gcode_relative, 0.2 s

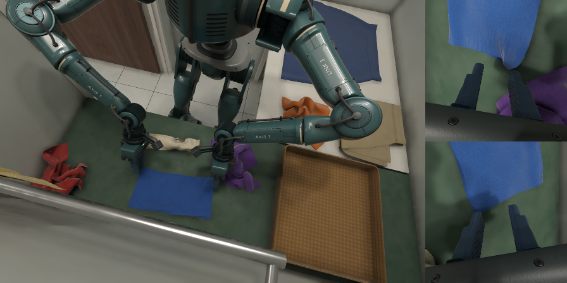R 522 -45 836, 52 12 -85, 83 17 53, 32. L 454 228 834, 51 12 -85, -83 -18 -52, 32. Base. Camera 577 235 1530, -34 -11 -93, -41 91 5

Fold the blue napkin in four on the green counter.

T1 G91 G1 X-4.4 Y1.0 Z8.7 A1.7 B0.8 C-3.9 S32.2
T2 G91 G1 X0.5 Y-2.5 Z9.1 A1.5 B1.2 C-4.4 S32.2
